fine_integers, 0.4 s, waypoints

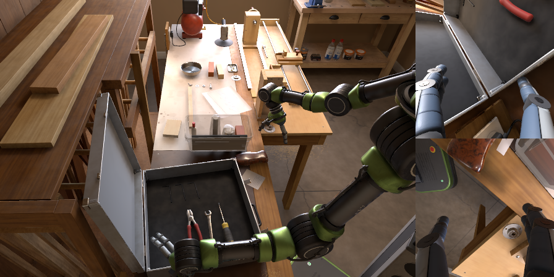R 600 -219 85, 0 0 -100, 100 0 0, 126, tips 0 -75 146, 12 74 147, -12 74 147. L 497 582 122, 76 -5 -65, -65 4 -76, 126, tips 0 70 147, 12 -74 147, -12 -74 147. Camera 98 817 1108, 49 -53 -69, -73 -69 1
60035,-21903,8533,-22206,-22214,46,12610,0,-7483,14560,1151,7361,14675,-1151,7361,14675,49735,58244,12231,-16595,17737,-8186,12610,0,7010,14744,1151,-7382,14680,-1151,-7356,14669

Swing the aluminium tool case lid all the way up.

59983,-21956,8534,-22208,-22212,15,12610,0,-7483,14560,1151,7360,14675,-1152,7360,14675,46341,52508,17845,-17578,16365,-7600,12610,0,7387,14555,1152,-7386,14616,-1152,-7409,14639
